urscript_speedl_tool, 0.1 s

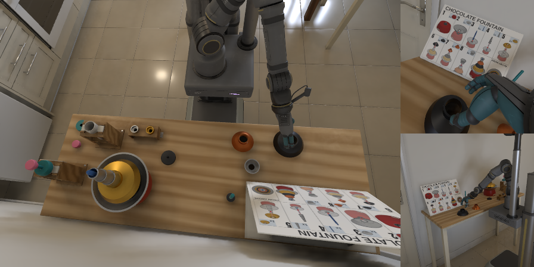R 264 741 248, 40 91 -12, -18 -5 -98, 59, tips 13 3 105, 18 75 105, 3 75 105. Base. Camera 823, -8 94 34, 100 8 0

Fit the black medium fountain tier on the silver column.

speedl(in_tool([-0.010, -0.008, 0.099, 0.00, 0.00, 0.00]), a=5)
rq_move(66)
set_thumb([0.000, 0.000, 0.000])
set_index([0.000, 0.000, 0.000])
set_middle([0.000, 0.000, 0.000])
set_base([0.000, 0.000, 0.00])
